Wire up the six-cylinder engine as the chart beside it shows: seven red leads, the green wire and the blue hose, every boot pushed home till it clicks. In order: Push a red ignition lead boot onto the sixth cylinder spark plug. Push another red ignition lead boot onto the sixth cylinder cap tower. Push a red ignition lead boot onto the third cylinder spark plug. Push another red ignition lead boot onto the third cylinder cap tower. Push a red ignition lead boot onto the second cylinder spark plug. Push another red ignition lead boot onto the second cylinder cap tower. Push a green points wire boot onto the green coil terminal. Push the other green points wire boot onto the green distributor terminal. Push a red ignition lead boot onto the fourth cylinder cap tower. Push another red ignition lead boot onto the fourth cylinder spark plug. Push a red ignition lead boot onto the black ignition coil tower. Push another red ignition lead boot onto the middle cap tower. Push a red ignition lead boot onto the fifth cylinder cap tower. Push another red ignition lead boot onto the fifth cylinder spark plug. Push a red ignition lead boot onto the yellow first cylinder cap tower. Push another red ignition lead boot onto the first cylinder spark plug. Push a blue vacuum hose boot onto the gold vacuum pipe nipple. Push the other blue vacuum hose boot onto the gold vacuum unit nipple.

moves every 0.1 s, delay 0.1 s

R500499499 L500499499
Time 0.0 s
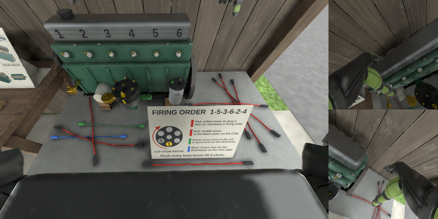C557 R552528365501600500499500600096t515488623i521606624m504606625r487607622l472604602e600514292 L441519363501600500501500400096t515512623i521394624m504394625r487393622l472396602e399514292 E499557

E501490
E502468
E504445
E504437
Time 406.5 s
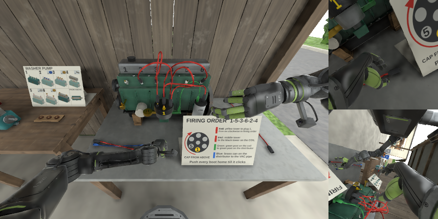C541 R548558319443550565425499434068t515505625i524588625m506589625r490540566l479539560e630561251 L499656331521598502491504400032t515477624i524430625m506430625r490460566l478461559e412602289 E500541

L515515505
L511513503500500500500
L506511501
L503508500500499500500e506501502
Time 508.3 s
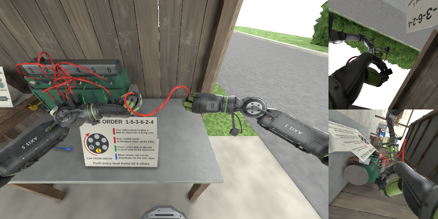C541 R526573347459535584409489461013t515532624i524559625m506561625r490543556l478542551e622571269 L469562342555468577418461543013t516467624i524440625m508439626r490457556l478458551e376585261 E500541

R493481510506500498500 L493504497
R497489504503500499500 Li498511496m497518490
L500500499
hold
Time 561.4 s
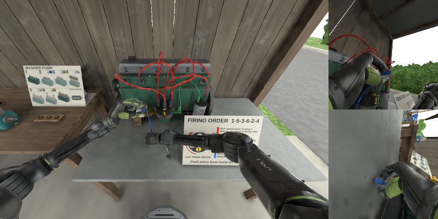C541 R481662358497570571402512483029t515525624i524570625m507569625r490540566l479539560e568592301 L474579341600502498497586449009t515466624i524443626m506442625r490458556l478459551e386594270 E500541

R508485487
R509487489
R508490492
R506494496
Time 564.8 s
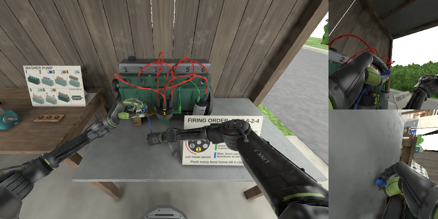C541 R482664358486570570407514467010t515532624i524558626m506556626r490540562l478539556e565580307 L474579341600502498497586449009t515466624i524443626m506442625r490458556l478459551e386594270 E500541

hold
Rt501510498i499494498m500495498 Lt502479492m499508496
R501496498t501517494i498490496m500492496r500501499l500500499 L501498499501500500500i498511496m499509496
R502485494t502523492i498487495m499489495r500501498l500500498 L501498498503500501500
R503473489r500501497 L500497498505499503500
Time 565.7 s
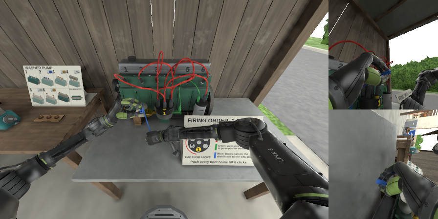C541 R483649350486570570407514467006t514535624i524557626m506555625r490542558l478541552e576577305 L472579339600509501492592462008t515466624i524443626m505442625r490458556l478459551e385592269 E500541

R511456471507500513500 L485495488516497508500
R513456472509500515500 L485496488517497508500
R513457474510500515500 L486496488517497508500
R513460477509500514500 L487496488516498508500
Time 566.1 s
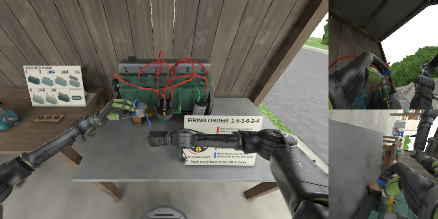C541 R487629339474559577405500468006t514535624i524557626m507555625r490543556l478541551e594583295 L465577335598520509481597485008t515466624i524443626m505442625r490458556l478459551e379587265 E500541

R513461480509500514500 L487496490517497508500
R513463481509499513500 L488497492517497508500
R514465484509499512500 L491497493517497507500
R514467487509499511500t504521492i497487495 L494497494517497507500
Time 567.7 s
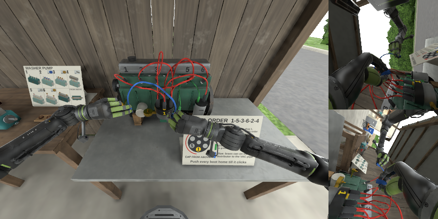C541 R510580332450510586414477454006t514535624i525557626m507555625r490543556l478541551e621579268 L462576338577525559438552559008t514466624i524443626m505442625r490458556l478459551e375581262 E500541

R515491523501495495500 L520500516516494506500
R515493525500495493500 L521501516517494506500
R515495526499494491500 L521501517516493507500
R513497525498494489500 L521501516516493507500
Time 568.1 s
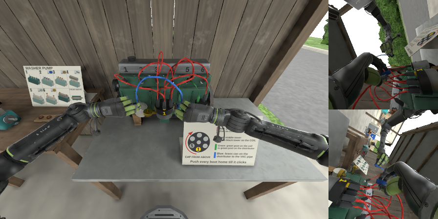C541 R516576342445513583417484447006t514535624i525557626m507555625r490543556l478541551e623565271 L470576346570516570429530564008t514466624i524443626m505442625r490458556l478459551e379584268 E500541

R511497522497494488500 L518500513516494506500
R507498517497494488500t504521492i496486494m499490494 L513500509513494505500
R504498511497495490500 L508500505510495504500
R502498505497496492500 L504500501508496503500
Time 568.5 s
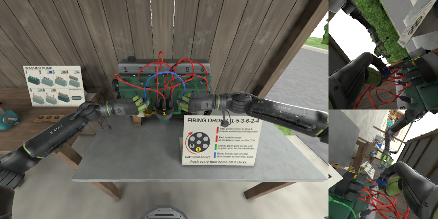C541 R521576351441525576420495440006t515535624i524557626m507555625r490543556l478541551e619552277 L478577353561505579421509561008t514466624i524443626m505442625r490458556l478459551e383586273 E500541

L501499499504498502500
hold
hold
hold
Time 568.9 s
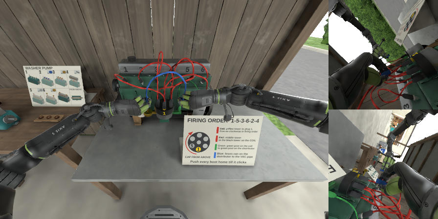C541 R522576353440532573422498437006t515535624i523557626m506554625r490543556l478541551e618547279 L479577353559501581419502559008t514466624i524443626m505442625r490458556l478459551e383586274 E500541

hold
Lt504479492
R499499499 L499499499
L499500499
hold
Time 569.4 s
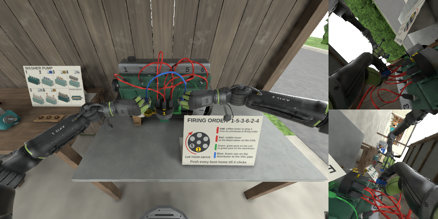C541 R521576353440532574422498437006t515535624i523558626m506554625r490543556l478541551e618547279 L478577353559501581419502559008t515466624i524443626m505442625r490458556l478459551e383586274 E500541

hold
Rt503521492m499492496
hold
hold
hold
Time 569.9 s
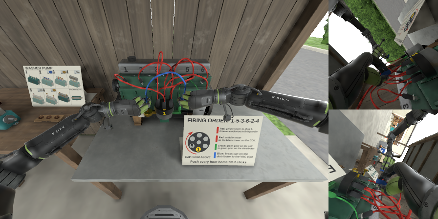C541 R521576353440532574422498437006t515535624i523558626m506554625r490543556l478541551e618547279 L478577353559501581419502559008t515466624i524443626m505442625r490458556l478459551e383586273 E500541

hold
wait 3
Rt502520493i498485494
hold
hold
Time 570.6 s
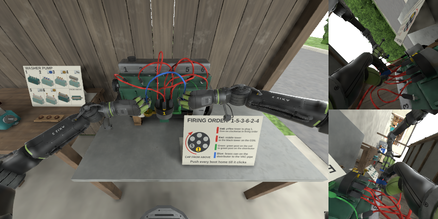C541 R521576353440532574422498437006t515535624i523557626m506554625r490543556l478541551e618547279 L478577353559501581419502559008t515466624i524443626m505442625r490458556l478459551e383586273 E500541

hold
hold
hold
hold
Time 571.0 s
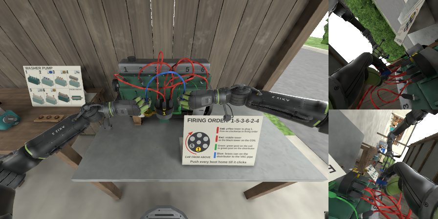C541 R521576353440532574422498437006t514535624i524557626m506554625r490543556l478541551e618547279 L478577353559501581419502559008t515466624i524443626m505442625r490458556l478459551e383586273 E500541

hold
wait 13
R495503496501504503500 L498501500500499502500
R488508493501508506500 L495505502500499505500
R476515489501512507500 L488513505501499507500
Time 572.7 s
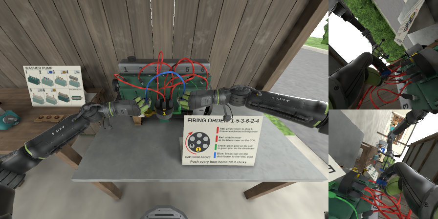C541 R521577353441530575421497439006t514535624i524557626m506554625r490543556l478541551e618549279 L478577354558502581419501558008t515466624i524443626m505442625r490458556l478459551e383585273 E500541

R466521487501515508500 L480521509501499508500
R457526490499517507500 L471525513500499508500
R453526496498518506500 L464526515500499506500
R452523504498518504500 L459523516500500504500
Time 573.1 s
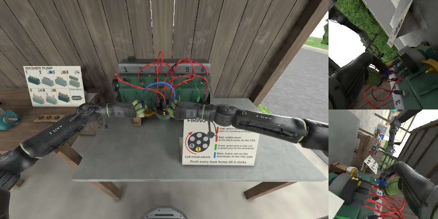C541 R507586350456525586410489457006t514535624i524557626m506554625r490543556l478541551e615562283 L470586358557508582418491557008t515466624i524443626m505442625r490458556l478459551e381584272 E500541

R453521511497518503500 L456520517500500503500
R457516520496518501500e446524532 L455515518
R461512527495518500500e443511531 L456510518499499499500
R465507532495518498500 L458504519499500497500
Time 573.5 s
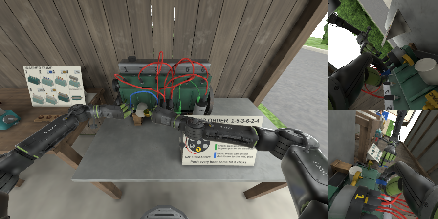C541 R489595355479528594403483483006t514535624i524557626m506554625r490543556l478541551e596578296 L451595365556510582419488557008t515466624i524443626m505442625r490458556l478459551e382586270 E500541

R470504535495517496500 L463500519500500496500
R476501536496516495500 L471499519500500495500
R482498533496515495500 L479497520499500495500
R488497524496513495500 L489497518499500495500
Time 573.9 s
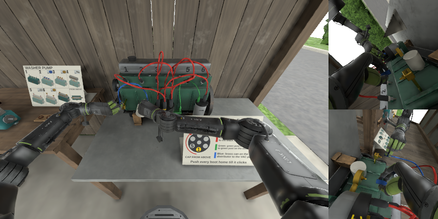C541 R478598371505535593401488510006t514535624i524557625m506554625r490543556l478541551e573577306 L435597374557507582419494558008t515466624i524443626m505442625r490458556l478459551e386586276 E500541

R493496516497511495500t504521492i497485493m500492496 L497498516499500496500
R496496509498508496500 L502500512500500497500
R498497503499505497500 L505500508500500498500
R500498500 L504500504
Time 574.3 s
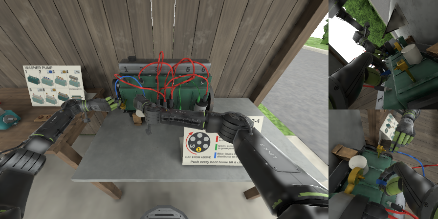C541 R474598379523539589404496526006t514534624i524556625m506554625r490543556l478541551e560573309 L432596381558504581419500558008t515466624i524443626m505442625r490458556l478459551e392586284 E500541

hold
R501498499500500500500
hold
hold
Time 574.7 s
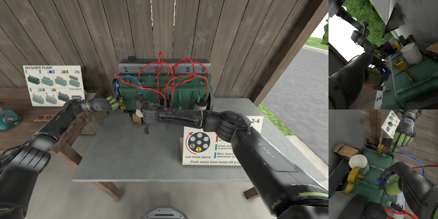C541 R474598379525539589404497528006t514535624i524556625m506554625r490543556l478541551e558572309 L432597383558504581419501558008t515466624i524443626m505442625r490458556l478459551e394586286 E500541

hold
hold
L502498498
R502498500 L503498498
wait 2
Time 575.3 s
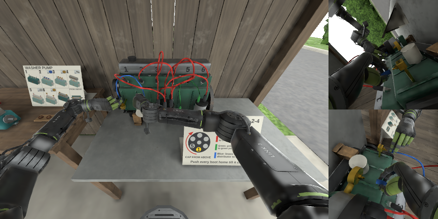C541 R474598379525539589404497528006t514535624i524556625m506554625r490543556l478541551e558572309 L433597382558504581419501558008t515466624i524443626m505442625r490458556l478459551e394586285 E500541

L501498499
hold
L502498499499500501500
Rt505521492 L502499499495500503500
L502500499493500505500
L502499499492499506500
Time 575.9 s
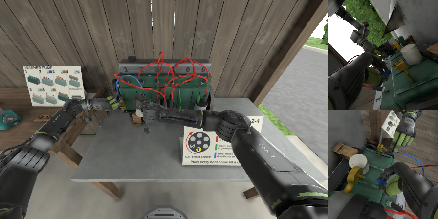C541 R474598379525539589404497528006t514535624i524556625m506554625r490543556l478541551e558572309 L433597383558507581419501558008t515466624i524443626m505442625r490458556l478459551e393585285 E500541

L502500499494499505500
L502501499497500503500
L502503499
L501503499
